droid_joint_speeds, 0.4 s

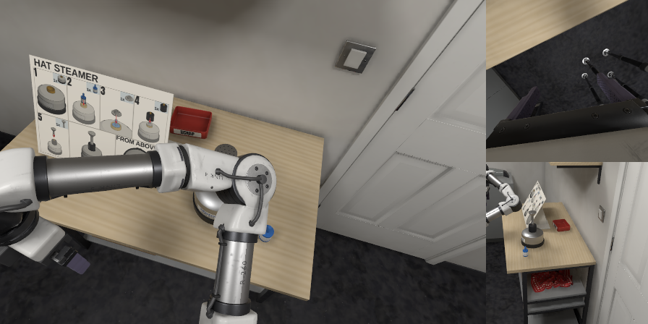R joints -12 110 -59 115 -58 107 -43, 330 350 1052, 0 0 -100, 0 -100 0, 110. Torso joints 530. Base. Camera 313 46 1548, 57 15 -81, 41 -91 12

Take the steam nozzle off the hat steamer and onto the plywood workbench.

[0.00, 0.00, 0.00, 0.00, 0.00, 0.00, 0.00, 0.00, 0.000, 0.136, 0.166, -0.059]
